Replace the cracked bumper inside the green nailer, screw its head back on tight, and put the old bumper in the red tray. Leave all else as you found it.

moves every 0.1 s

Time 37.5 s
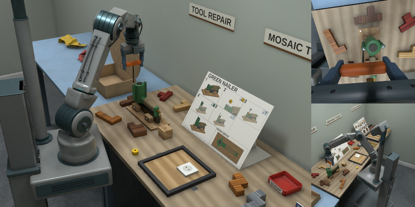C529 R475682679499600500591500542083e460603595

R501500501500553500500
R501500500500553499500
R500500499500553499500
R499500499500553500500
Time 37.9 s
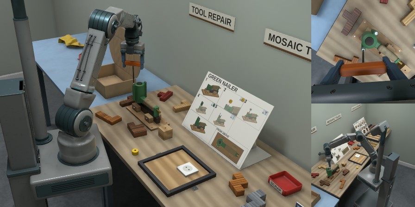C529 R475682679500600501593500464083e455602596

R501500500500554500500
R501500500500554500500
R500499499500553500500
R500499499500553500500
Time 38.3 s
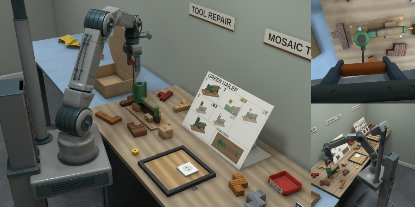C529 R475682679500600500538500408083e451602598

R500500500500553499500
R500500500500553499500
R500500499500554500500
R500499499500554500500
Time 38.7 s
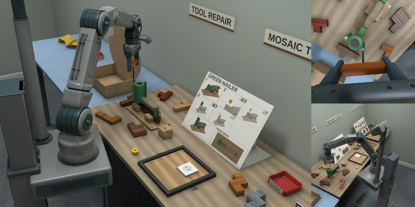C529 R475683679500600500460500409083e447602599

R500499499500553499500
R499500499500553499500
R500500499500553500500
R500500500501550500500
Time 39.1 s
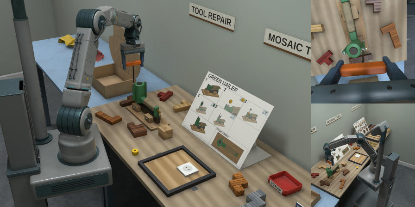C529 R475682679500600500406500465083e443602601

R500502500500531500500
R500505499500511499500
R500506500
R500504500500500500500
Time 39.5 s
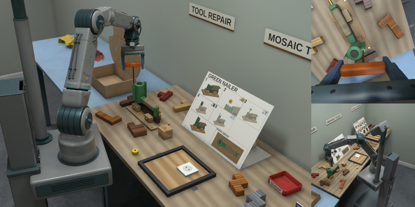C529 R475684679501600500401501483083e441602601

hold
R500502500
hold
hold
R500502500500478500500
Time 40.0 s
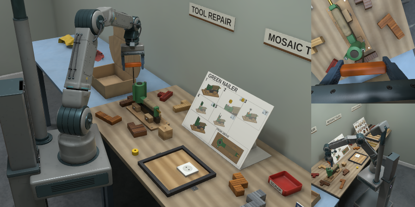C529 R475684679501600500401500483083e441602602

R501502500500455500500
R501502500500446501500
R501502501499446501500
R500502501500445500500
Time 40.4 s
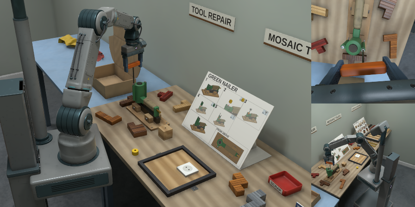C529 R475684679500600500437500422083e445602600

R500502501500445500500
R500502501500445500500
R500502501500445501500
R500502501500446501500
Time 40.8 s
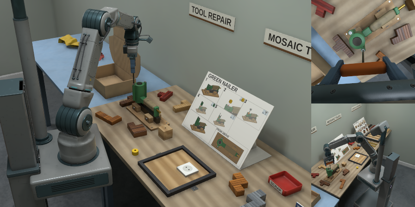C529 R475684679501600500514500401083e449602599

R500502501500446501500
R500502501500445500500
R500502500501445501500
R500502500501445501500
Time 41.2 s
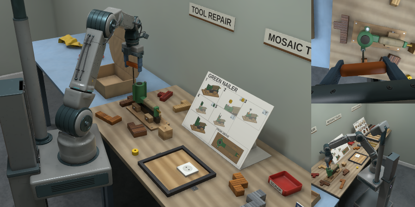C529 R475684679500600500581500442083e454602597

R500502500500445500500
R499502501500445500500
R500502500500446501500
R500502500500446501500
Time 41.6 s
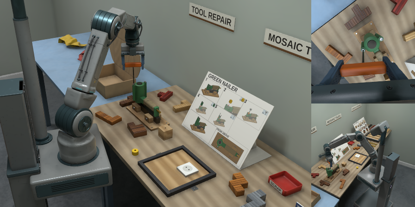C529 R475684679500600500598500518083e458603596

R499502500500445500500
R499502500500445500500
R500502500500445501500
R500502499500445501500
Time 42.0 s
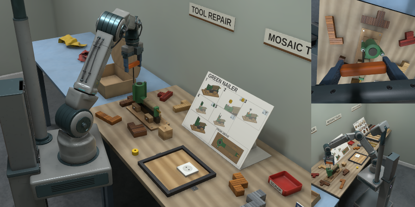C529 R475684679500600500554500584083e463605595

R500502499500445501500
R500502499500446500500
R500502500500446500500
R500502500500445501500
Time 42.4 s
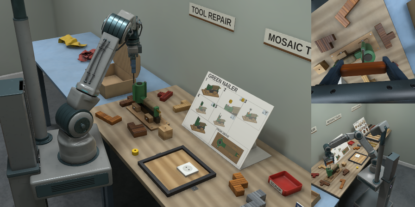C529 R475684679500600500477500597083e469607593

R501502500499445501500
R501502500500445500500
R500502499500449500500
R501502499500468501500
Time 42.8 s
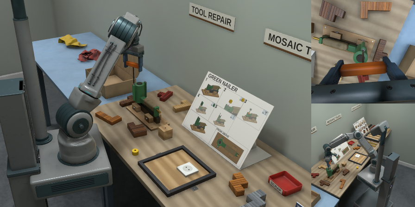C529 R475684679501600500414501552083e475610592

hold
hold
hold
R500498500500504499500
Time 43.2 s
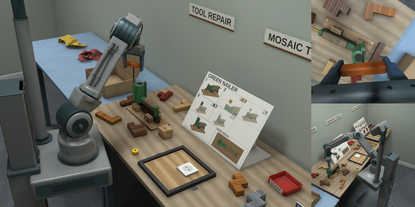C529 R475684679500600500410500543083e476610592

R500494500500512499500
R499494500500529500500
R499496500500545500500
R500498500500552500500
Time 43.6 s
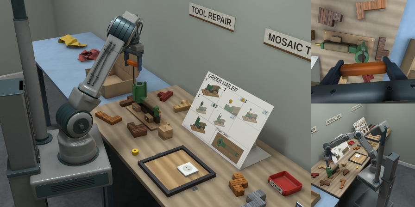C529 R475682679500600500435500576083e472608592

R500498500500553500500
R499499500500554500500
R500499500499554499500
R500499500499554499500
